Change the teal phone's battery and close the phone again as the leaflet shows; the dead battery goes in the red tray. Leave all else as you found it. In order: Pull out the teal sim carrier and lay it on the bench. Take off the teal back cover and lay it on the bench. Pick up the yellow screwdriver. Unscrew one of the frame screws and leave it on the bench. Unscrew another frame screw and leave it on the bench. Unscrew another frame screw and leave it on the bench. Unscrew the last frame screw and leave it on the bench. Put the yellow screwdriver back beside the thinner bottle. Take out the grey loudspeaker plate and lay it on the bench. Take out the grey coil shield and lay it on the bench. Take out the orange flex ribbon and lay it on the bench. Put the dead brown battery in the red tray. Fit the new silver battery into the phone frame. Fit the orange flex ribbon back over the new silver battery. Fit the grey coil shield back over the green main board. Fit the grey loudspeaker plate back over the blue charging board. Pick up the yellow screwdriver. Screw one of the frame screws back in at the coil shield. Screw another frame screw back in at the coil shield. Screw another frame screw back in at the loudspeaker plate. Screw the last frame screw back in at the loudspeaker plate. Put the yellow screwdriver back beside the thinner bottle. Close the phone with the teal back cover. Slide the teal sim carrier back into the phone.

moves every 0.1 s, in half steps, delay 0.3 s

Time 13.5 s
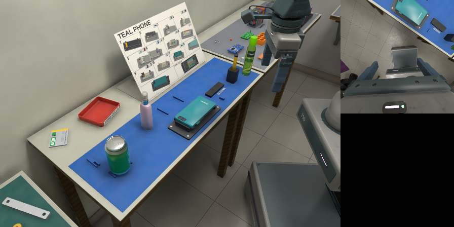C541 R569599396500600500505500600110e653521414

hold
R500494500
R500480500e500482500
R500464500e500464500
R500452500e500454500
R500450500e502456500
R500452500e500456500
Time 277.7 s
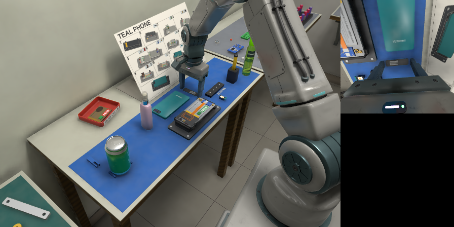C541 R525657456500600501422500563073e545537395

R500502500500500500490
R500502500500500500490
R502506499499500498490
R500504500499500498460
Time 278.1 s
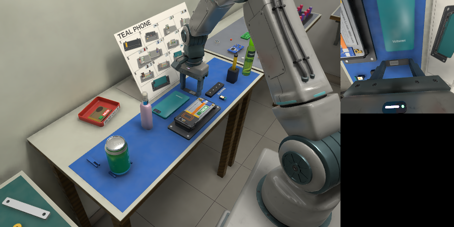C541 R525656456500600501422499563054e545537395

R500506500500500500460
R500506500500500500473
R500500500
hold
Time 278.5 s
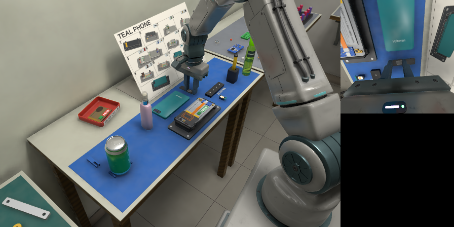C541 R525656456500600501422499563015e545537395

hold
hold
hold
R497494503500500500540
R495488504500500500540
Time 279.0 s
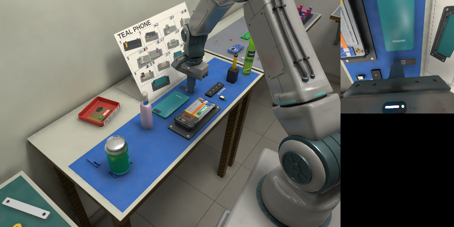C541 R525656456500600501422500563000e545537395

R488486510499500498540
R482490516497500497540
R482496516497500497533
R488496510
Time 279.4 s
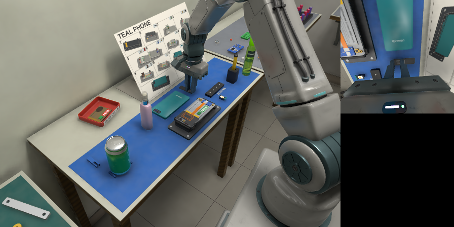C541 R524654457500600501422500563040e545537395

R494498505
hold
hold
hold
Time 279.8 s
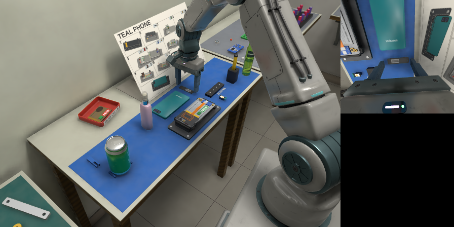C541 R521654459502600499422502563073e543539396

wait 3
R500508500
R500516500
R500520500
R500516500
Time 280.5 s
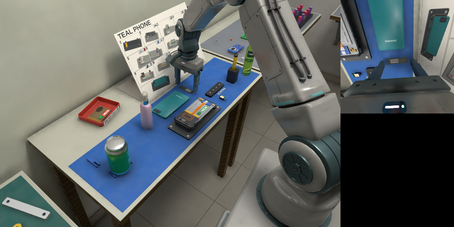C541 R521654460502600499422502563073e543539396

R502510499
R502508499497500500500
hold
hold
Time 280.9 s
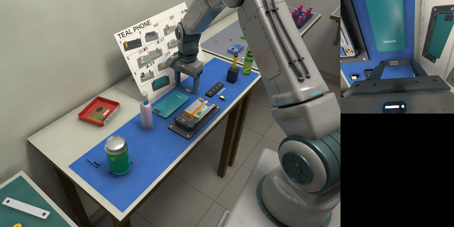C541 R521657460501600500422501563073e543540397

R502506499499500498460
R502506499499500498460
R502506499497500497490
R502506499497500497490
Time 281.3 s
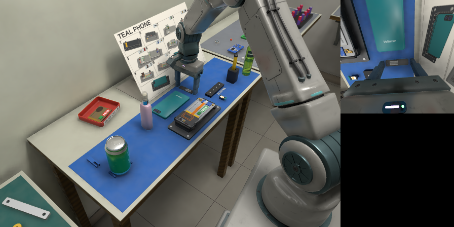C541 R521657460501600499422501563069e543540397

R502506499499500498490
hold
hold
hold
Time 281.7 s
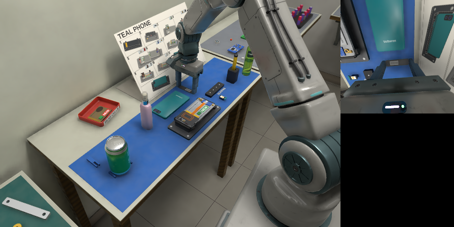C541 R521657460501600499422501563064e543540397

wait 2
R502496496
R504482489
R512456477
R520436462
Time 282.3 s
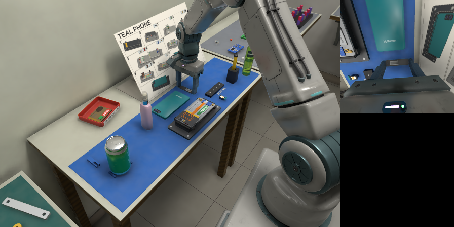C541 R521656459501600499422502563064e543540397

R531432444
R538444431501500502500
R543470421501500504500
R545494417
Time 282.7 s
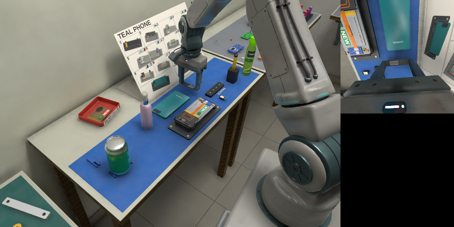C541 R525646452501600499422502563064e547531389

R540512426500498503500
R530518443
R518518463
R510514481
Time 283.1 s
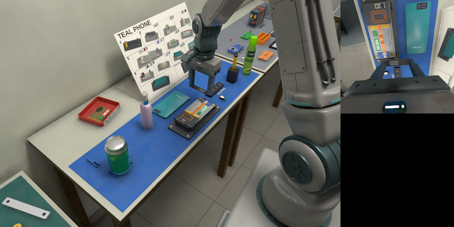C541 R534643436499600500422499563064e555521378

R505508490
hold
hold
hold
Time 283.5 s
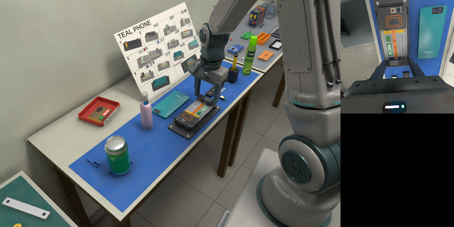C541 R536646431499600500422499563064e556520377

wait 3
R500506500
R500512500
R500514500
R500512500
hold
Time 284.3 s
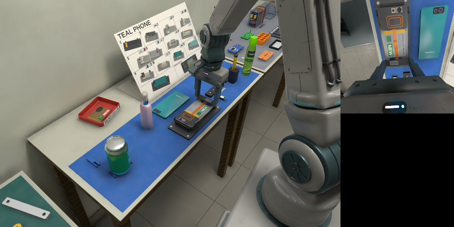C541 R536646431499600500422499562064e556520377

hold
hold
R500502500
R500500500502500499510
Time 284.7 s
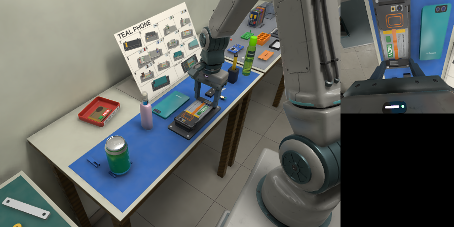C541 R536648431499600500422499562064e555521378

R500500500502500499509
R500500500500500500500
hold
hold
hold
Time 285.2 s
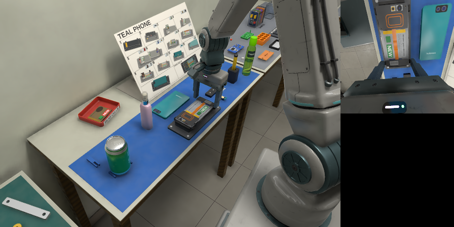C541 R536648431499600501422499562073e555521378

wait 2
R499494498
R499488498500500500460
R499490498500500500460
R500496500500500500460
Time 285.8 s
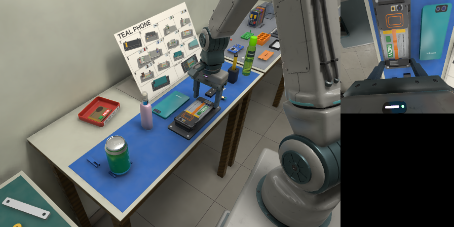C541 R536648431499600500422499563073e555521378

R500500500500500500467
hold
hold
R500502500
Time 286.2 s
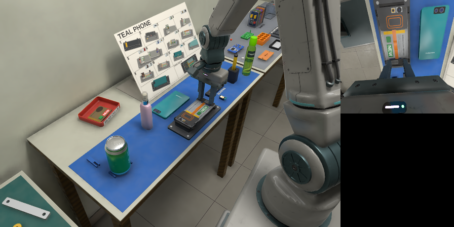C541 R536647431499600500422499562000e556520377

R500506500
R500512500
R500518500
R500520500
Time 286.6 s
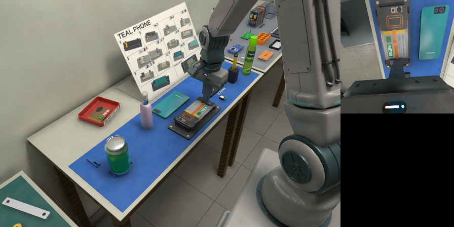C541 R536647431499600500422499563000e555520377

R500526500
R500530500e485514516
R500532500
hold
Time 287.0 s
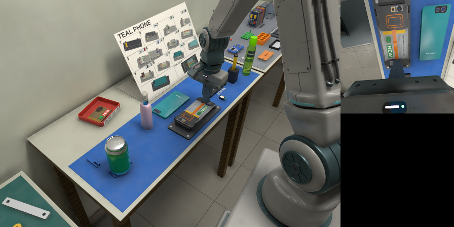C541 R536648431499600501422498562000e555521378

hold
R500524500
R500514500499500498529
R500502500
R500490500
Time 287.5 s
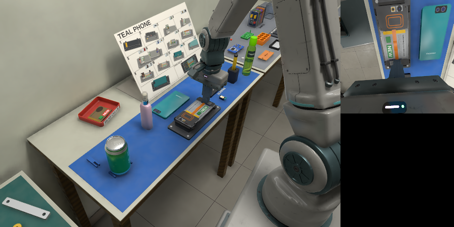C541 R536648431499600501422498562000e554521378

R506482498
R502480499
hold
hold
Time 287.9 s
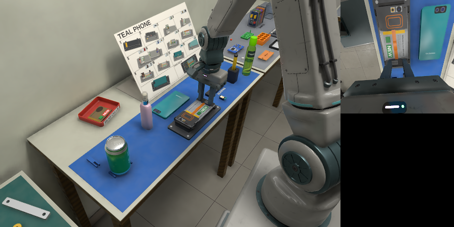C541 R536646431499600501422499563029e555520376

hold
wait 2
R500490500
R500474500
R500450500
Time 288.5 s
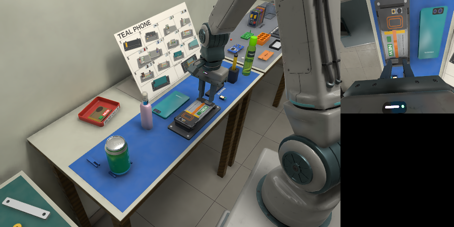C541 R536645431499600501422499563029e555519375

R500430500
R501412502
R503406503
R508416509500504500500
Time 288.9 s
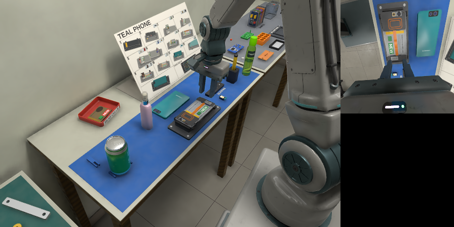C541 R536636430499600501422499563029e558516370

R514436520500510500500
R529464541497518500500
R542486561497526500500
R552498576500532500500
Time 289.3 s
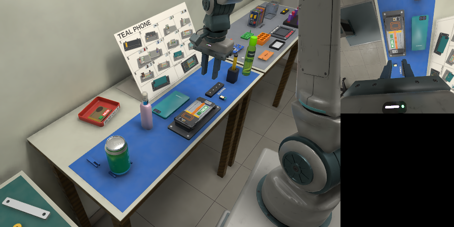C541 R538619432499600501424499565029e562512362

R556500581500536500500
R559500581500536500500
R559502584499536498500
R557502582500536500500
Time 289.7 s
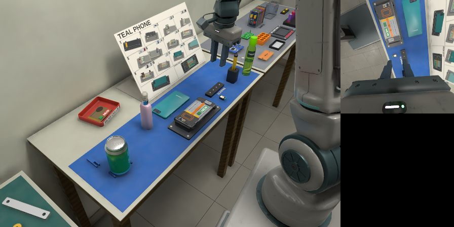C541 R547617447499600500439499579029e562516370

R556502581500536500500
R554502575502534499500
R549506569502530499500
R536524551500524500500
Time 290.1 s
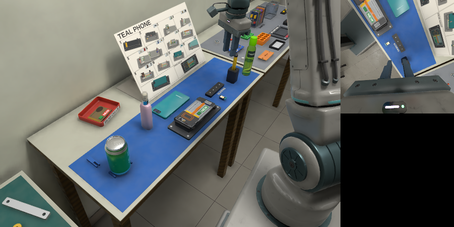C541 R559617463499600500462500592029e562522383

R524542535500516500500
R511554516
R504554505
R500542500
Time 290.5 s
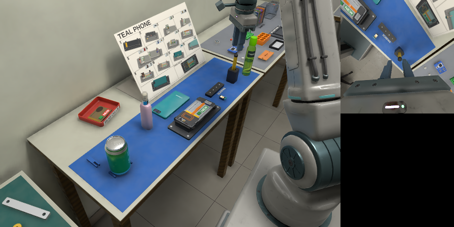C541 R567622475500600499478500598029e563529393

R498526501e491510508
R500512500
hold
hold
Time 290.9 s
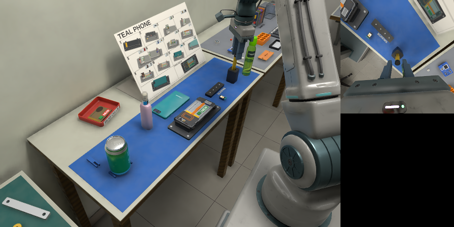C541 R568630475500600500479500598029e563532396

hold
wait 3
R499510498
R497522500
R498538501
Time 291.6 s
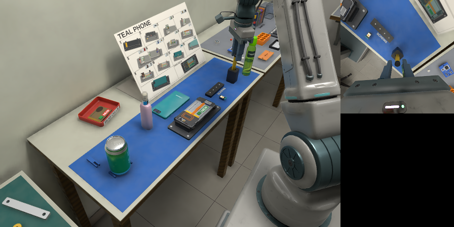C541 R568631475500600500479500598029e562533397

R500544500
R502538499
R500524500
R500512500
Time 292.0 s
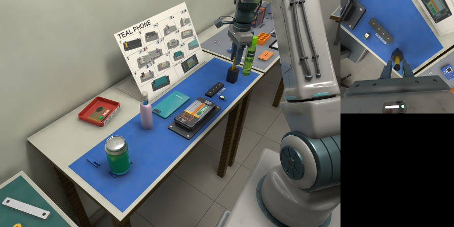C541 R568638475500600500479500598029e562535399

hold
hold
R500498500500500500471
hold
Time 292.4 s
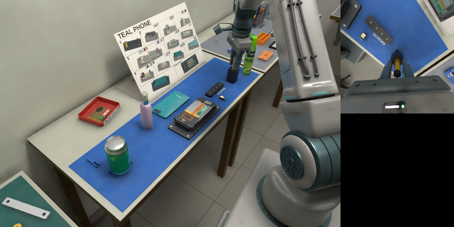C541 R568641475500600500479500598029e562536400

hold
hold
hold
R500490500
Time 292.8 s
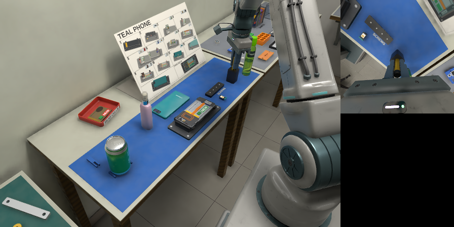C541 R568641475500600500479500598014e562536400

R500478500
R500458500
R500442500
R500438500
R502446499
R500462500
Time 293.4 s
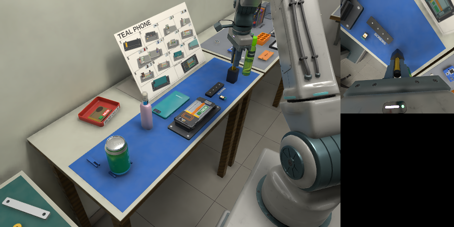C541 R568635475500600500479500598014e562533397

R500476500
R500488500
hold
hold
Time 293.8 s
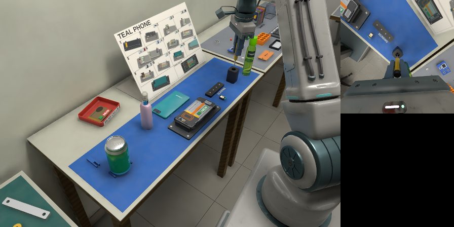C541 R568625475500600500479500598014e563531395

hold
R495498497500510500500
R491496492500520500500
R483492483499538498500
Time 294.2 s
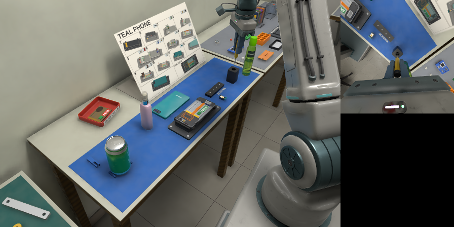C541 R568624475500600500479500598014e563530394

R475488477499556498500
R468486469500572500500
R463488466500580500500e461484467
R462490462499584498500
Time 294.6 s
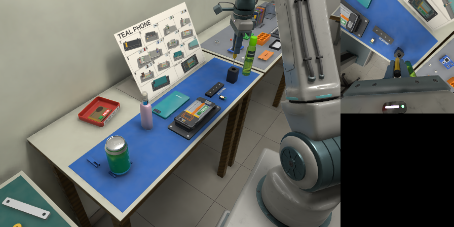C541 R565623472500600500504500600014e560529392

R460496463499586498500
R462502464499588498500
R463510463500586500500
R462524464500584500500
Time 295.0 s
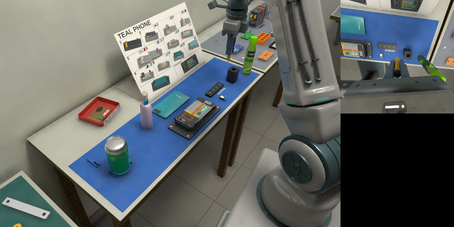C541 R557621465500600500559500581014e552526385

R464534465498580501500
R467546470497574500500
R472552474499564498500
R477548480500552500500e462516496
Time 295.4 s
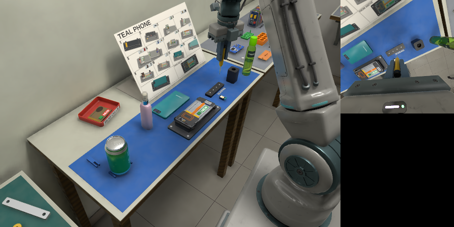C541 R549625458500600500594500534014e546525380

R483538483500542500500e469514498
R487526488500528500500
R493516492500516500500
R497508497500508500500
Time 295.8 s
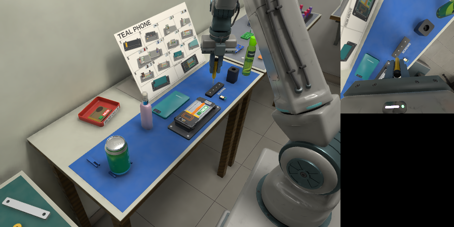C541 R544634453500600500600500495014e538528379

R499502498
hold
hold
hold
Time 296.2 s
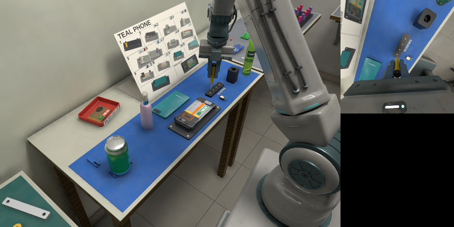C541 R543637452500600500599500487014e537529379

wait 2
R500504500
R500508500
R500510500
R500508500
R500506500
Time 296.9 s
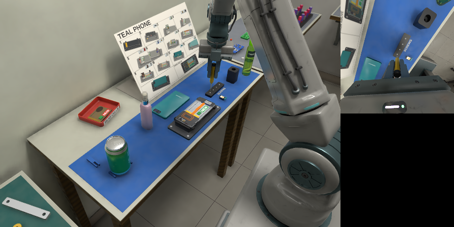C541 R543637452500600500599500487014e537529380

R500504500
hold
hold
R500500500
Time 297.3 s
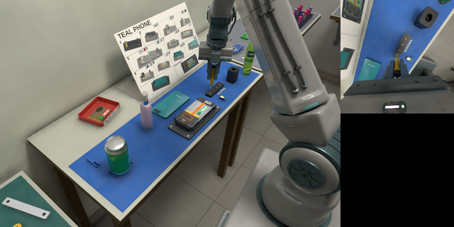C541 R543638452500600500599500487014e537529380

R500494500
R500488500
R500486500
R500488500
hold
R500496500
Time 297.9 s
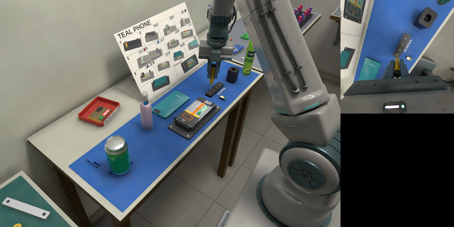C541 R543636452500600500599500487014e537529379

hold
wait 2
R496496495500490500500
R494492490500478500500
R487484482500460500500
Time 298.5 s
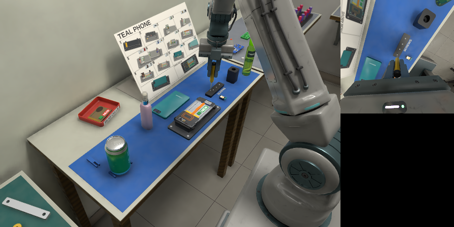C541 R543635452500600500599500487014e537528379

R481478474500442500500
R476472468500426500500
R474470464501416502500
R473472462500410500500
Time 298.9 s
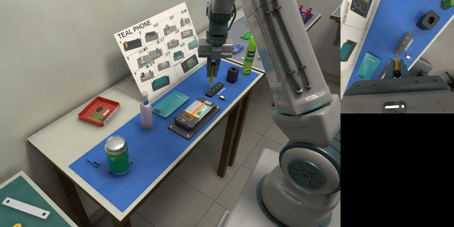C541 R542633450500600500600500507014e540525376

R472474461500410500500
R469480461498410501500
R470484462498410501500
R472490461500408500500
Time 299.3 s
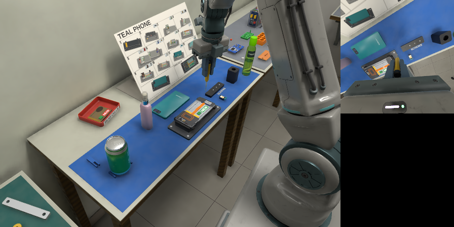C541 R536628442500600500578499563014e546519369

R472492461500408500500
R472494461500408500500
R470498462498408501500
R469502461498408501500
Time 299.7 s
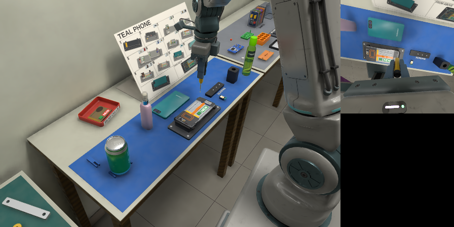C541 R529625433500600500516500599014e551516364

R472504461500408503500
R472504461501408502500
R472506461501408502500
R470508462500408500500e500496487
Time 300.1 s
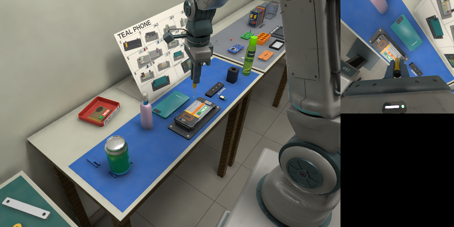C541 R523625425500600500453500588014e554514362

R470510462500408500500
R470510462500412500500
R474510464498418501500
R480510470498430501500
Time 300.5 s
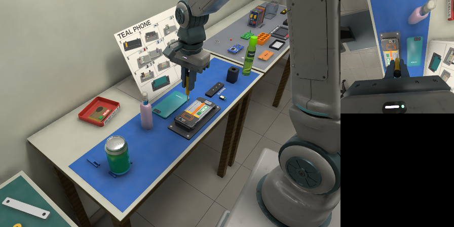C541 R518626418500600500412500548014e554513359

R483508477500444500500
R487506485500462500500
R491504489500478500500
R496502495500490500500
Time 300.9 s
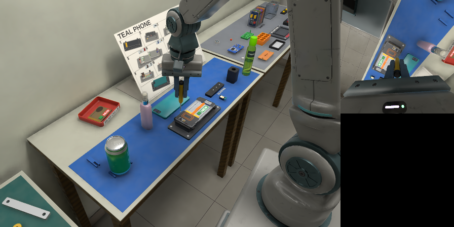C541 R512628412500600500400500495014e555513359

hold
hold
hold
hold
